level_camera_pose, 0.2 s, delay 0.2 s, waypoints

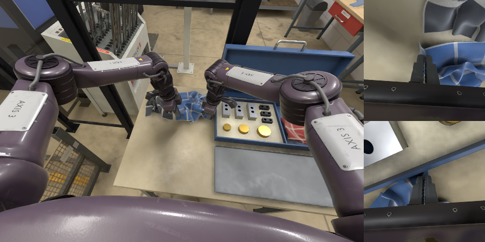R 140 628 455, 0 100 0, -41 0 -91, 2. L -20 592 446, 29 96 -4, 13 0 99, 3. Base. Head 7 56. Camera 646, 0 83 56, 100 0 0
R535657364500600500459500409002 L495648361529596496513500599003 B500500500 E500500

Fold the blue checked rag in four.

R535645361500600500457500410000 L492640361529595496513501599005
